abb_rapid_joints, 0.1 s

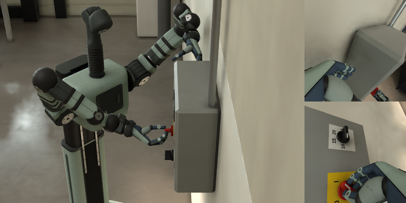R joints 160 25 19 134 -14 36 97, 516 -57 1251, 54 79 29, 68 -21 -70, 10, tips 15 27 104, 21 50 105, 4 51 105, -10 51 102. L joints 152 46 85 90 66 -35 23, 453 114 1434, 3 -89 -46, -93 -19 30, 81, tips 13 10 103, 18 -89 104, 3 -89 105, -11 -90 102. Torso joints 772. Camera 1573 -1109 2381, -61 57 -56, 69 72 -1
T_ROB_R: MoveAbsJ [160.3,24.8,19.0,133.8,-14.5,36.1,96.7], vmax, fine, tool0;
T_ROB_R: g_MoveTo 10.4;
T_ROB_R: Set_thumb [14.5,27.4,104.3];
T_ROB_R: Set_index [21.2,49.6,105.2];
T_ROB_R: Set_middle [3.7,51.3,104.6];
T_ROB_R: Set_ring [-9.9,51.1,102.2];
T_ROB_L: MoveAbsJ [151.8,46.2,85.5,90.0,66.3,-34.6,23.4], vmax, fine, tool0;
T_ROB_L: g_MoveTo 80.6;
T_ROB_L: Set_thumb [12.6,10.3,103.3];
T_ROB_L: Set_index [17.8,-89.0,104.3];
T_ROB_L: Set_middle [3.4,-89.5,105.3];
T_ROB_L: Set_ring [-10.6,-90.1,102.1];
Set_torso [772.2];

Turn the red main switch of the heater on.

T_ROB_R: MoveAbsJ [162.2,27.1,17.4,136.1,-15.0,35.8,94.4], vmax, fine, tool0;
T_ROB_R: g_MoveTo 11.0;
T_ROB_R: Set_thumb [14.5,26.4,104.3];
T_ROB_R: Set_index [21.2,49.6,104.2];
T_ROB_R: Set_middle [3.7,52.3,104.6];
T_ROB_R: Set_ring [-9.9,52.1,102.3];
T_ROB_L: MoveAbsJ [151.8,46.2,85.5,90.1,66.3,-34.6,23.5], vmax, fine, tool0;
